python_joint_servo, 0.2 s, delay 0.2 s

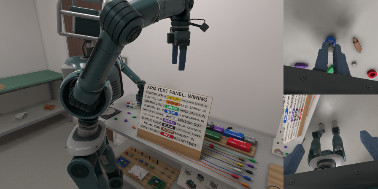R joints 150 28 -118 88 -40 99 -129, 393 -137 556, 0 0 -100, 0 -100 0, 110. L joints 36 92 -78 104 -101 48 47, 278 497 48, 1 0 -100, 50 -87 0, 11. Torso joints 488. Base. Camera 229 -815 701, 3 93 -37, 100 -4 0
right.servo_j([2.622, 0.487, -2.053, 1.543, -0.690, 1.723, -2.249])
right.gripper.move(0.110)
left.servo_j([0.620, 1.609, -1.368, 1.821, -1.766, 0.833, 0.816])
left.gripper.move(0.011)
torso.move(0.488)
base.move(0.000, 0.000, 0.000)

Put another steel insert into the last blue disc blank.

right.servo_j([2.622, 0.486, -2.052, 1.542, -0.690, 1.723, -2.249])
left.servo_j([0.609, 1.588, -1.376, 1.799, -1.775, 0.816, 0.818])
left.gripper.move(0.000)
